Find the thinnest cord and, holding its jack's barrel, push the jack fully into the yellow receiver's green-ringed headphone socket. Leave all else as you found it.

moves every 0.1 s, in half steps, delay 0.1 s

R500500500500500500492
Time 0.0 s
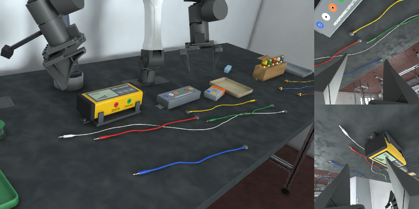C527 R454578423553584509481501598075 L548575468522592467596473489075

R502508491500500508500
R504520478500498521465
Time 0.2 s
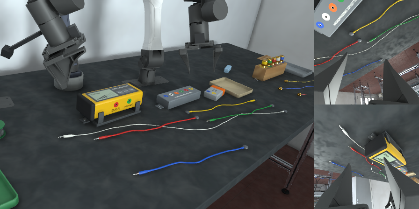C527 R454578423552585509481501598067 L548575468522592467596473489075

R509530460503496537500
R513532446506492548477
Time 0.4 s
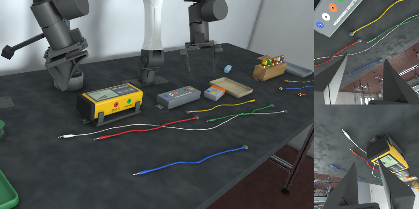C527 R454581419542590510480498598032 L548575468522592467596473489075

R514546440510492555500
R510568443513492552500
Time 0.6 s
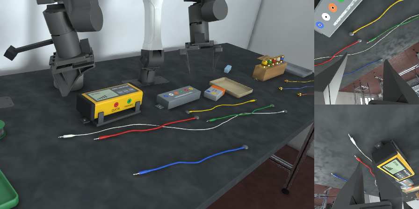C527 R456585413525596514478492597022 L548575468522592467596473489075

R505582455513494544500
R502578466512496532500
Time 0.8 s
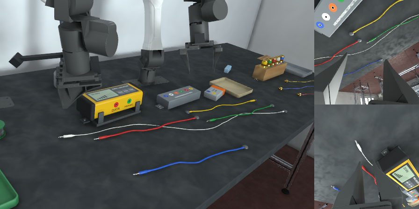C527 R457593409509598519477484596022 L548575468522592467596473489075

R502562479508498521500
R501542489505498511500
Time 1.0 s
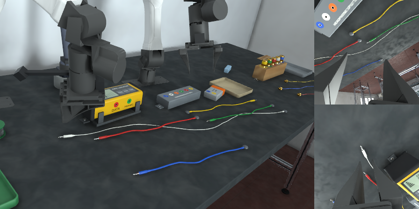C527 R457600406502598522478479595022 L548575468522592467596473489075

R501524496
R501510498501500502500
